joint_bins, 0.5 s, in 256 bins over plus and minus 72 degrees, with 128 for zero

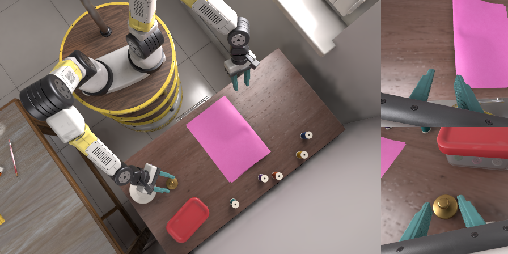R joints -12 27 -9 112 64 23 81, 670 -10 43, 45 46 -76, 71 -71 0, 51. L joints 21 -6 -25 123 19 39 118, 426 437 138, 47 -1 -88, -1 -100 0, 40. Camera 612 124 1188, -11 5 -99, 42 91 0

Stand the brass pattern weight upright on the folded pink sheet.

129 131 130 127 131 127 125 119 128 128 128 128 128 128 128 93
